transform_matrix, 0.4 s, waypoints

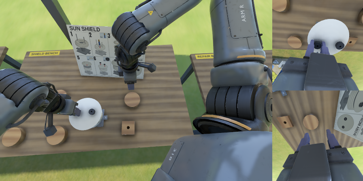R 363 -244 182, 0 0 -100, 62 -78 0, 60. L 481 22 171, 0 0 -100, -87 -50 0, 26. Camera 193 -47 682, 22 -32 -92, -82 -58 0
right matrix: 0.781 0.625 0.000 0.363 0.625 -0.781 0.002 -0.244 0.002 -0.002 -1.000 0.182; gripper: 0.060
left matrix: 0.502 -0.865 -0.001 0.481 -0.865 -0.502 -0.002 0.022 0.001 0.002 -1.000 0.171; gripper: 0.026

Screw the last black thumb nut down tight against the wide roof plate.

right matrix: 0.781 0.625 0.000 0.363 0.625 -0.781 0.003 -0.244 0.002 -0.002 -1.000 0.182
left matrix: -0.320 -0.947 -0.002 0.482 -0.947 0.320 -0.001 0.022 0.002 0.002 -1.000 0.171; gripper: 0.000
